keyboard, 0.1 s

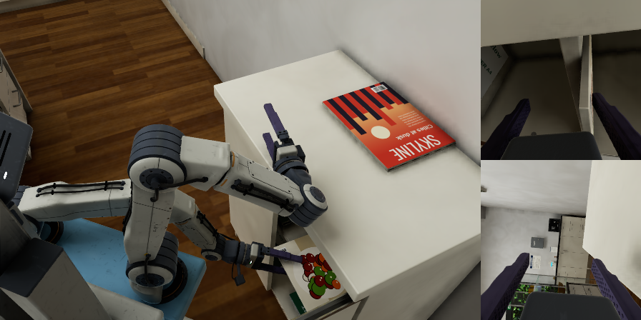R 55 606 676, -25 0 97, 0 100 0, 80. L 140 1061 549, 96 23 -14, 23 -97 -4, 80. Camera 1540, -1 73 68, 100 2 0

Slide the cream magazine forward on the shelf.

L> r5 w1 e1 l2
